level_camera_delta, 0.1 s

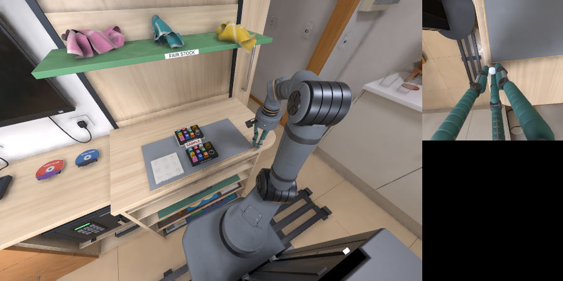R 241 549 479, 0 100 0, -89 0 46, 19. Base. Head -24 48. Camera 581, 0 74 67, 100 0 0

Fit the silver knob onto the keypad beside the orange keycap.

R474486494500500500491 B500500500
